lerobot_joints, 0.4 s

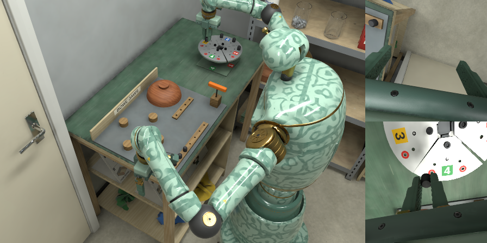R joints 112 61 -90 81 138 -124 -22, 539 -429 179, -1 1 -100, -100 7 1, 16. L joints 64 75 -32 113 150 -148 94, 422 420 169, -1 0 -100, -1 100 0, 110. Torso joints 249. Base. Camera 74 994 1178, 26 -63 -74, -92 -40 2
{"right_j1.pos": 111.9, "right_j2.pos": 61.3, "right_j3.pos": -90.2, "right_j4.pos": 81.2, "right_j5.pos": 137.7, "right_j6.pos": -124.4, "right_j7.pos": -22.3, "right_grip.pos": 15, "left_j1.pos": 63.5, "left_j2.pos": 75.0, "left_j3.pos": -32.2, "left_j4.pos": 112.7, "left_j5.pos": 149.8, "left_j6.pos": -148.4, "left_j7.pos": 93.8, "left_grip.pos": 100, "t1.pos": 249.0, "forward.pos": 0.0, "left.pos": 0.0, "turn_left.pos": 0.0}

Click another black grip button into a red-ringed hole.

{"right_j1.pos": 106.2, "right_j2.pos": 58.8, "right_j3.pos": -85.7, "right_j4.pos": 60.2, "right_j5.pos": 130.6, "right_j6.pos": -122.7, "right_j7.pos": -42.2, "right_grip.pos": 0, "left_j1.pos": 63.5, "left_j2.pos": 75.0, "left_j3.pos": -32.2, "left_j4.pos": 112.6, "left_j5.pos": 149.8, "left_j6.pos": -148.4, "left_j7.pos": 93.8, "left_grip.pos": 100, "t1.pos": 249.0, "forward.pos": 0.0, "left.pos": 0.0, "turn_left.pos": 0.0}
